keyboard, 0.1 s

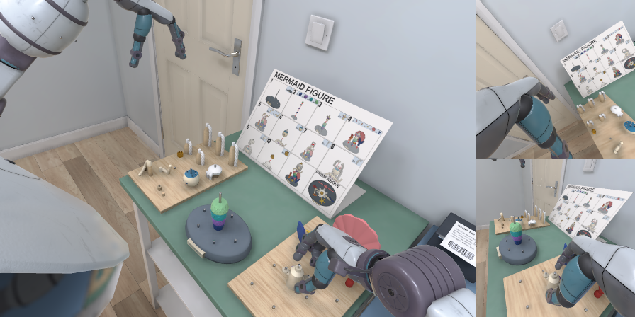R 173 540 347, -40 92 7, 12 -3 99, 31, tips 22 22 153, 22 94 155, 9 54 93. L -195 279 807, 0 100 0, -74 0 -67, 119, tips 21 14 152, 30 -130 154, 6 -130 154. Camera 609, 5 60 80, 100 -8 0

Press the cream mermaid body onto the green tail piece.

R> a1 f3
